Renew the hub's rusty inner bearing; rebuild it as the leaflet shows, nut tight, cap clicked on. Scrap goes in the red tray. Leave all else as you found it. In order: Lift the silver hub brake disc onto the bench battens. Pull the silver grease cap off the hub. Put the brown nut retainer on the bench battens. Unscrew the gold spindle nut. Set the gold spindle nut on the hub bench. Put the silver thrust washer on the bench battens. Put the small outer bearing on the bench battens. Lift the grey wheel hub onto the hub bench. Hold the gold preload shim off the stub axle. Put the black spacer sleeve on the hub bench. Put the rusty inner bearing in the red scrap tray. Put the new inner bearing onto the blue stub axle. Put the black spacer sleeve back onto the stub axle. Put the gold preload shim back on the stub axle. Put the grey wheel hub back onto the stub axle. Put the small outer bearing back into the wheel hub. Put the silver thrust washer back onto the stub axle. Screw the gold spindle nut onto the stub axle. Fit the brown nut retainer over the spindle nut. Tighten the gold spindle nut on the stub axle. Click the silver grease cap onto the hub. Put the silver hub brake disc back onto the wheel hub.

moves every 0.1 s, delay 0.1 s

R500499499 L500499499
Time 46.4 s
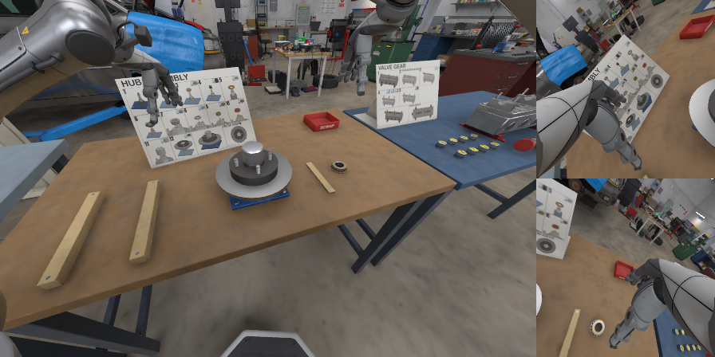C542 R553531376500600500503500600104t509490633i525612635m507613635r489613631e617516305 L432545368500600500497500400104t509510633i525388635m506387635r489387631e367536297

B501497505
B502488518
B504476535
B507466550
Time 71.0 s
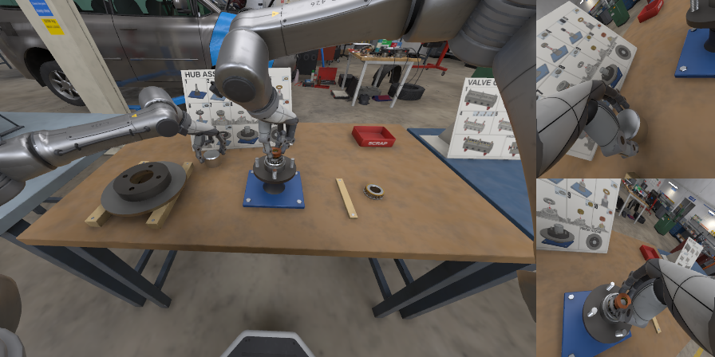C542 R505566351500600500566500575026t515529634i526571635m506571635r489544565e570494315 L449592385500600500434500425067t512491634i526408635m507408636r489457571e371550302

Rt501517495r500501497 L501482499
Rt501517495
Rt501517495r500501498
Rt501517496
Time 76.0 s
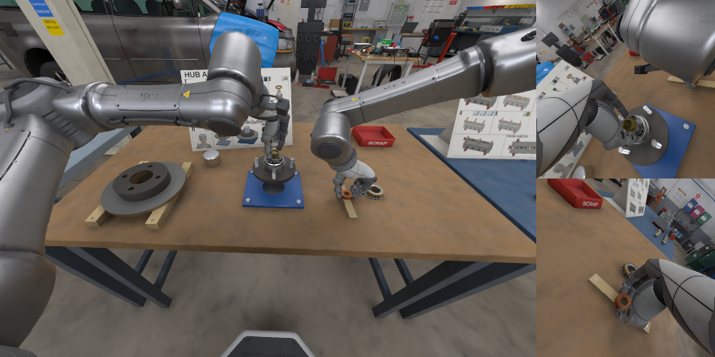C542 R559598341500600500599500515026t515529634i525571635m507571635r489546560e600503309 L505566351500600500448500415020t514474634i516424636m506453580r489457571e403532324

Rt497513497i499493498m500494498 Lt501497500i500502500
Rt499504499i500498499m500498499 Lt501494500i500505500
Rt500499500i500501500m500501500 Lt501494500i500506500
Lt501495500i500506500
Ri500501500m500501500 Lt500500499i500506500
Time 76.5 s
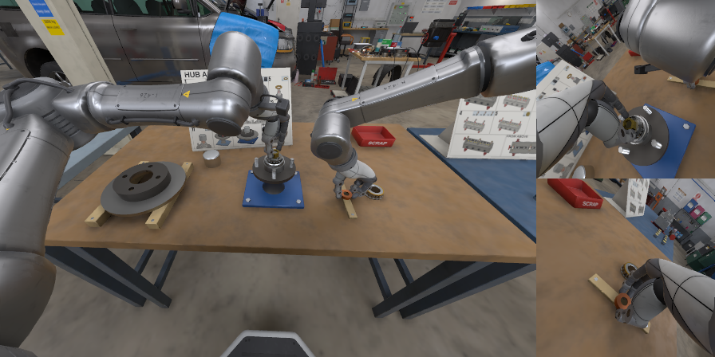C542 R559598341500600500599500515029t515527634i526572635m507572635r489546560e600503310 L505566351500600500448500415013t515470635i517428636m506453580r489457571e403532324

Rt500499500i500501500m500501500 Lt500501500i500506500
Rt500497500i500503500m500503500 Li500506500
Rt499493500i500507500m500507500r500499503 Lt501493499i501507498
Rt499495500i500506500r500498506 Lt502480494i503519492m500500497r500500497
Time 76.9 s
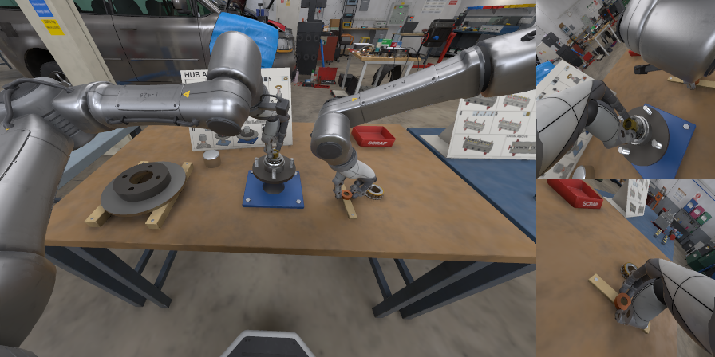C542 R559598341500600500599500515032t515526634i526574635m507574635r489546560e600503309 L505566351500600500448500415012t515471635i517433636m506453580r489457571e403532324

Rt500498500r500498508 Lt504468488i506530486
Rr500498507 Lt504465486i507533484m500500496r500500497
Rr500499505 Lt504466486m500500497r500500497
Lt504466486i507533484m500500497r500500497
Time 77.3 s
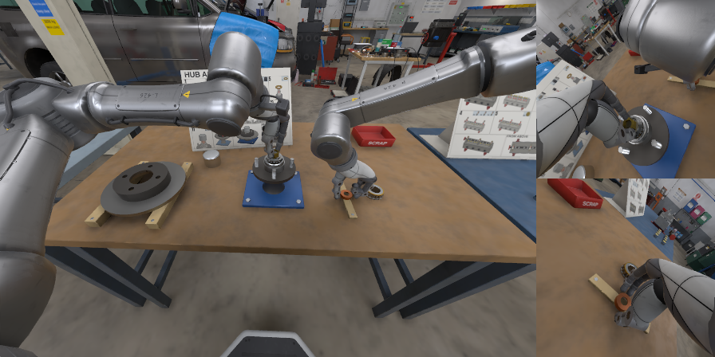C542 R559598341500600500599500515042t514522634i526579635m507580635r489543569e600503309 L505566351500600500448500415008t515469634i517435635m506453577r489457568e403532324

Lt504466486m500500497r500500497
Rr500500501 Lt504466486m500500497r500500497
Lt504466486m500500497r500499497
Lt504466486m500500497r500499497
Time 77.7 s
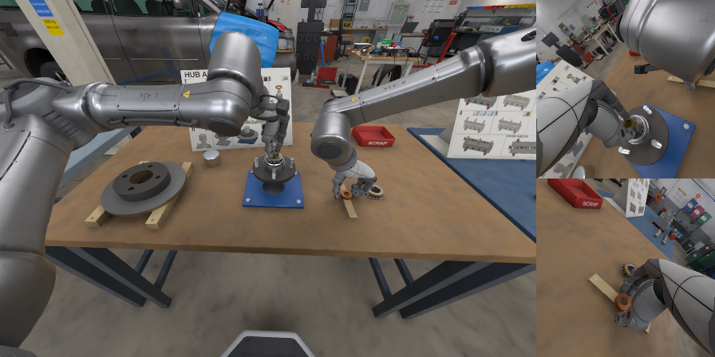C542 R559598341500600500599500515042t514522634i526580635m507580635r489543571e600503309 L505566351500600500448500415008t515468634i517435635m507452573r489457564e403532324

R500497499 Lt504466486m500500497
R500490499 Lt503466486m500500497r500499498
R500480500500499500500 Lt503466486m500499497
R504464501500493500500 Lt503466486r500499499
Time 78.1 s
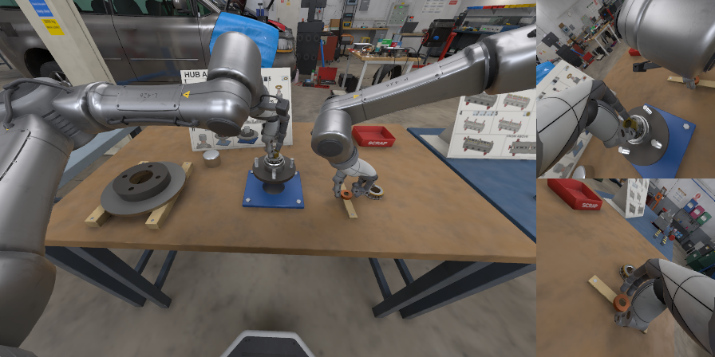C542 R559595341500600500599500515042t514522634i526580635m507580635r489543571e601503309 L505566351500600500448500415009t515468634i517435635m507452570r489455561e403532324

R510452502500486500500 L500499499500498500500t503466486r500498499
R516456503500478500500e526480467 L500499498500483500500t503466486
R520469505500472500500e530488466 L500499499500468500500t503466486
R521481506500470500500 L500499499500460500500t503466486
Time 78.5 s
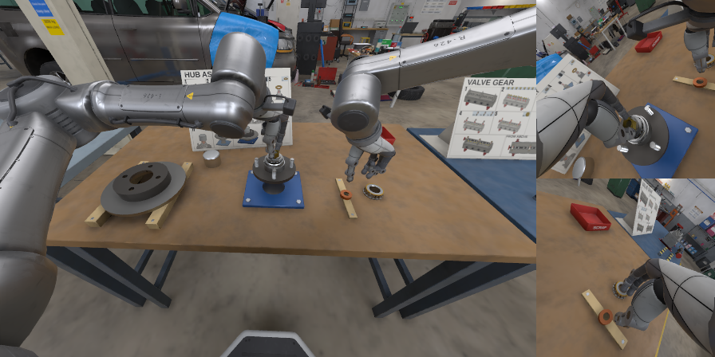C542 R564578342500600500592500538042t514522634i526580635m507580635r489543571e609495298 L505566351500600500462500408009t515468634i517435635m507451568r489453560e405531325

R521487506501470500500 L500499498500458501500t503466486e536474506
R521491506501470500500 L500499498500457501500t503466486e538453498
R522493506500469500500 L500499498501457501500t503466486e540439490
R522496506500469500500 L500499498501457501500t503466486e544437484
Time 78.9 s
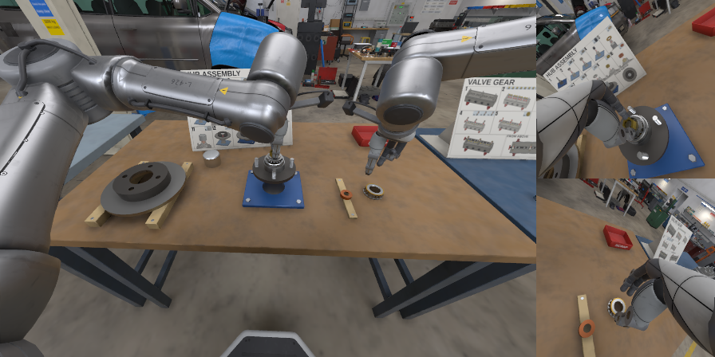C542 R573573345500600499567500574042t514522634i526580635m507580635r489543571e623495283 L504566351501600499521499402009t515468634i517435635m507451568r489453560e418519327

R520498506501471500500 L500499498500460501500t503466486e544443481
R517499505501476500500 L500499499500474501500t503467486e530465486
R512499503501482501500 Lt503467487
R505499502501490501500 Lt503467486
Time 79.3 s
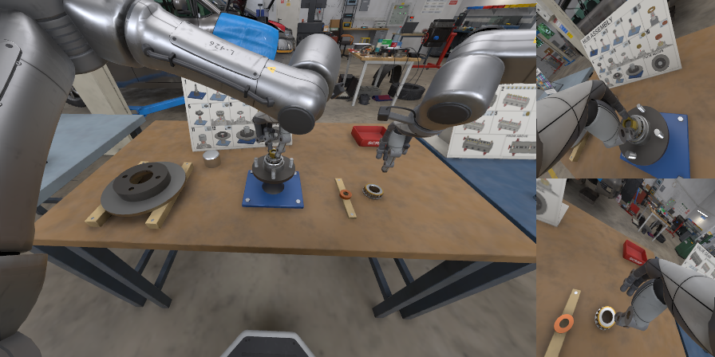C542 R580573348501600499534500594042t514522634i526580635m507580635r489543571e635502270 L504566351500600500562500422009t516468634i517434635m507451568r489453560e432497321

Lt503467486i507534483
Lt503467486
L500499499t503467486
Lt503467486
Lt503467486
Lt503467486
R499500499 Lt503467486
Lt503467486
